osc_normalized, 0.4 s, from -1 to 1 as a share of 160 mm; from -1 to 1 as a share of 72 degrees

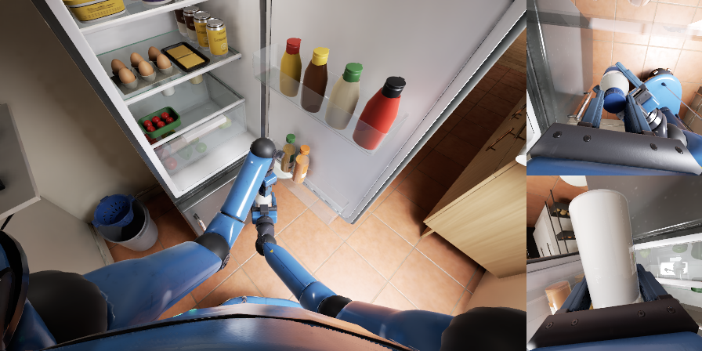R 561 40 -15, 97 12 -21, -12 99 0, 72. L 542 38 75, 0 0 -100, -77 -64 0, 37. Camera 103 5 801, 57 4 -82, 7 -100 0

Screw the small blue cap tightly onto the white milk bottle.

[0.000, 0.000, 0.000, 0.000, 0.000, 0.000, -0.32, 0.001, -0.003, -0.005, 0.001, 0.006, -0.428, 0.36]
